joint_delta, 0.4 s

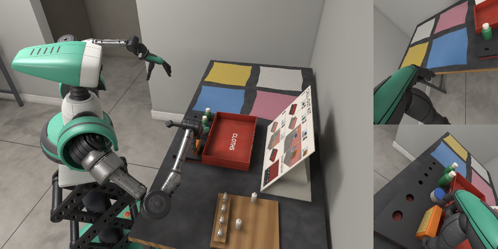R joints 50 43 -42 115 66 -75 -4, 475 -84 66, 0 1 -100, 55 83 1, 43, tips 15 7 124, 15 85 126, 6 45 63, -10 43 56, -22 41 51. L joints 53 108 -35 130 88 -59 33, 420 357 190, 0 0 -100, -100 1 0, 96, tips 15 12 123, 21 -106 124, 4 -106 125, -13 -107 122, -28 -104 102. Torso joints 235. Base. Camera 174 -1024 975, 21 75 -63, 95 -31 -5

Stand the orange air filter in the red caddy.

R492500496496494510495485t500512500i501488500m500500500r500499500l500500500 B500500500
